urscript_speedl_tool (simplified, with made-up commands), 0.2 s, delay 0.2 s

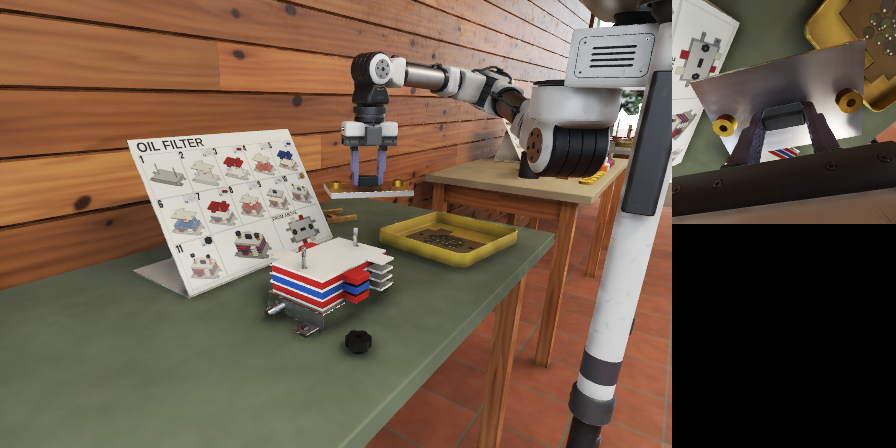R 71 170 909, 0 100 1, 99 0 17, 44. Base. Camera 346, 0 29 96, 100 -2 0

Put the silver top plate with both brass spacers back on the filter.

speedl(in_tool([-0.174, -0.128, -0.032, 0.00, 0.00, -0.65]), a=5)
rq_move(177)
set_base([0.000, 0.000, 0.00])
